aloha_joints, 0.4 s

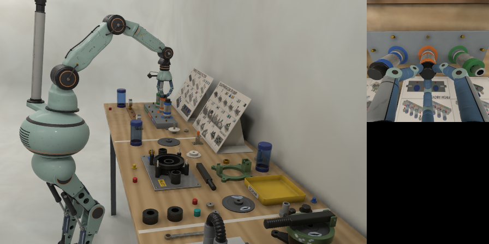R joints 12 33 82 2 58 -44, 549 -114 145, 0 1 -100, 86 52 0, 24, tips 0 -20 146, 17 10 146, -19 11 146. Torso joints 289. Base. Camera -852 -1690 641, 68 67 -30, 72 -70 5
[0.207, 0.579, 1.433, 0.037, 1.015, -0.770, 0.17, 0.000, -0.020, 0.146, 0.017, 0.010, 0.146, -0.019, 0.011, 0.146, 0.289, 0.000, 0.000, 0.000]

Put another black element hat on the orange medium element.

[0.207, 0.577, 1.432, 0.037, 1.017, -0.770, 0.26, 0.000, -0.027, 0.147, 0.024, 0.013, 0.147, -0.025, 0.014, 0.146, 0.289, 0.000, 0.000, 0.000]
